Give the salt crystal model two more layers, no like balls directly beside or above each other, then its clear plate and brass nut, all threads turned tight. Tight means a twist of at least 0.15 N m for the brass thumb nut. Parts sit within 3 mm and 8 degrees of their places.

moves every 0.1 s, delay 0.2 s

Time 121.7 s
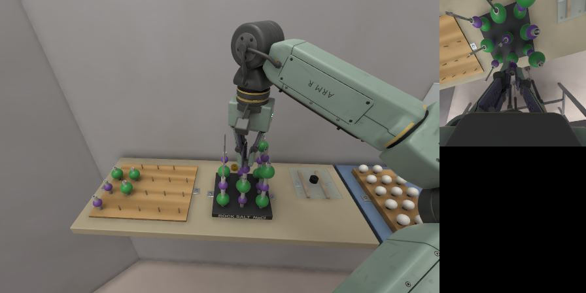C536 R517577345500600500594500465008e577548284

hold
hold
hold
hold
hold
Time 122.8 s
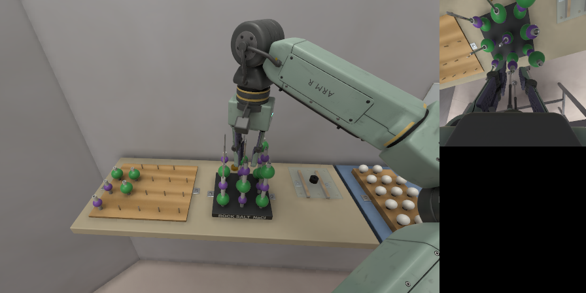C536 R517574345500600500594500465024e575546285

R460492506
R451501508
R448506509e471488527
R446510508e469490527
R445513508e468493528
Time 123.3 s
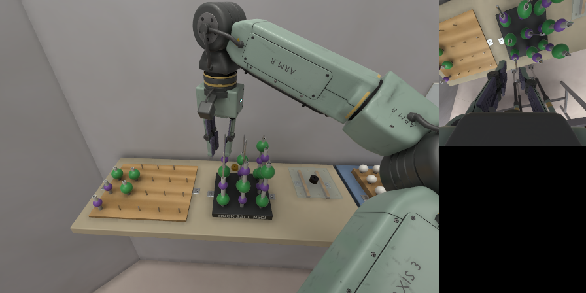C536 R496570348500600500594500465024e564539296

R448516508e469500529
R449518508e468512535
R447520508e465515535
R447520509
R447519509
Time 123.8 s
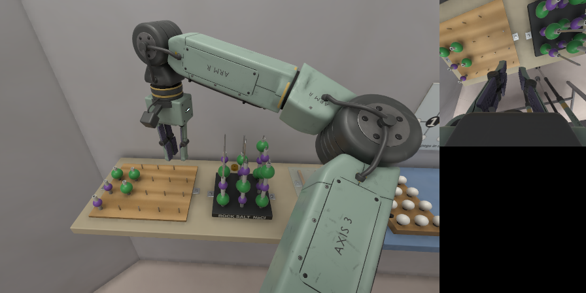C536 R469578352501600500594499465024e547541312

R448518508
R448519508
R449520508
R453521508
R459523507
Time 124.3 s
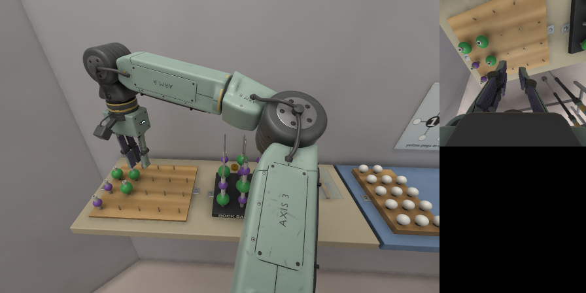C536 R442588356501600500594499465024e525543324

R472526505
R484527503
R495521502
R499514501
R501508500
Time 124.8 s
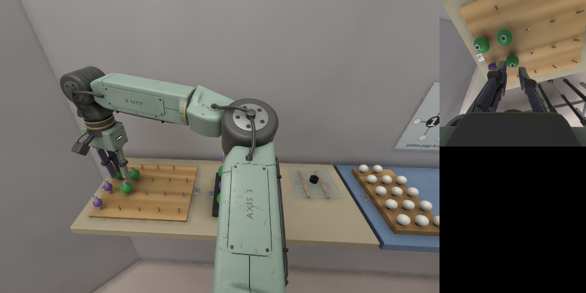C536 R429600358501600500594499465024e514549329

R500504500
R500502500
hold
hold
hold
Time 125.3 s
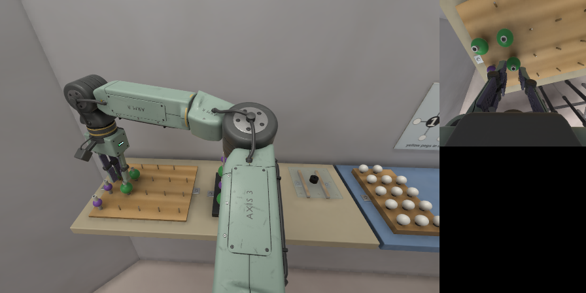C536 R429603359500600500594500465024e514550329

R501504500
R501508500
R501510500
R501508501
R501506500
R500504500
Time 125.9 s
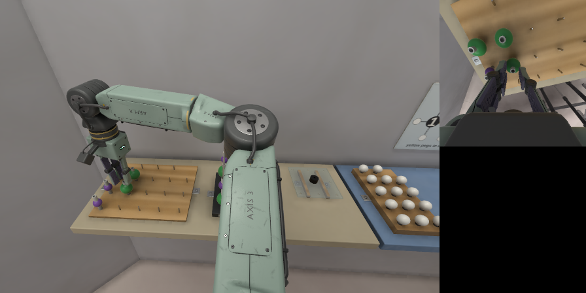C536 R429606359500600500594500465024e515552329

hold
hold
R500500500500500500485
hold
hold
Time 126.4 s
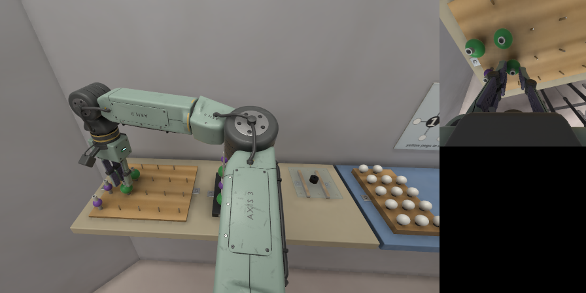C536 R430607359500600500594500465022e515552330

hold
hold
R500500500500500500497
hold
hold
